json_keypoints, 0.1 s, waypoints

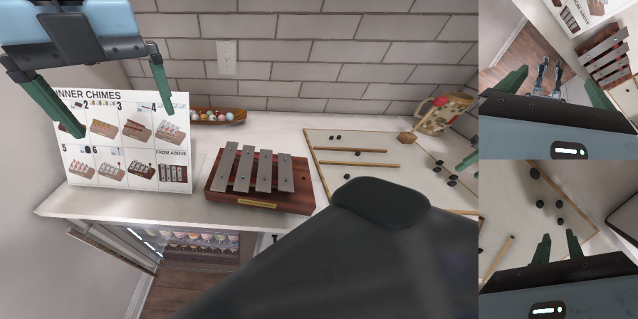R 86 -784 85, 1 0 -100, -94 -34 -1, 30. L 432 -6 319, 0 0 -100, 0 -100 0, 110. Base. Camera 166 -42 439, 61 -36 -71, -51 -86 0
{"right": {"points": [84.8, -784.3, 205.4, 110.0, -775.3, 85.8, 62.7, -792.3, 85.1]}, "left": {"points": [432.0, -5.5, 438.9, 432.3, -70.7, 319.0, 432.0, 59.3, 318.8]}, "base": [0.0, 0.0, 0.000]}

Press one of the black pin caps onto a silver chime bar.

{"right": {"points": [82.6, -792.2, 193.0, 107.5, -784.1, 73.2, 60.1, -801.0, 72.8]}, "left": {"points": [432.4, -5.4, 438.4, 432.6, -70.5, 318.4, 432.3, 59.5, 318.3]}, "base": [-0.2, 0.3, 0.000]}
